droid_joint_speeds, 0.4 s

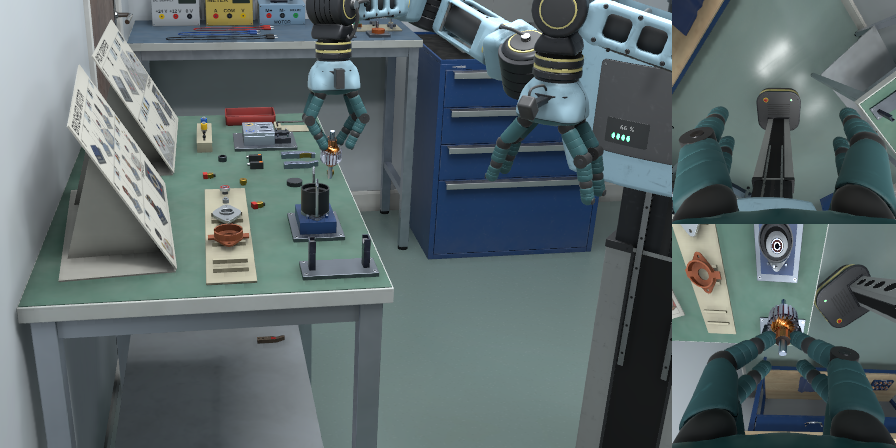R joints 63 119 -54 119 -68 90 45, 299 -474 212, 8 9 -99, -75 66 0, 11, tips 19 -15 130, 19 13 131, -19 22 131, -19 -23 131. L joints 106 6 -80 84 -75 103 -9, 408 -51 272, 0 0 -100, 0 -100 0, 112, tips 19 66 131, 19 -66 131, -19 -66 131, -19 66 131. Torso joints 746. Base. Camera 1414 357 657, -74 -55 -40, -60 80 2

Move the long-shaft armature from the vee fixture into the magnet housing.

[0.10, -0.13, -0.11, -0.36, 0.01, 0.40, -2.05, 1.00, 0.000, 0.000, 0.000, 0.000, 0.000, 0.000, 0.000, 0.000, 0.000, 0.000, 0.000, 0.000, 0.00, 0.00, 0.00, 0.00, 0.00, 0.00, 0.00, 0.00, 0.000, 0.000, 0.000, 0.000, 0.000, 0.000, 0.000, 0.000, 0.000, 0.000, 0.000, 0.000, 0.000, 0.000, 0.000, 0.000]
